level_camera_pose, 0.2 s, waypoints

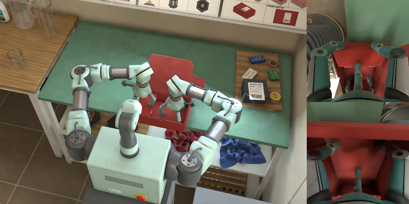R 84 1536 1114, -1 100 -1, -68 -1 -73, 98, tips 0 -59 147, 48 29 146, -49 29 146. L -84 1467 1150, -8 100 5, -26 -7 96, 72, tips 0 45 146, 39 -22 146, -36 -21 145. Base. Camera 1553, -1 79 62, 100 1 0
R521884528499600499432499427098t500500500i500500500m500500500 L479867538492600505474493596072t500500500i500500500m500500500 B500500500

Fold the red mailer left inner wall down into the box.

R521886528499600499432499426103i505499501m498500501 L477871538511599500473503596110t500516500i514492500m477486501
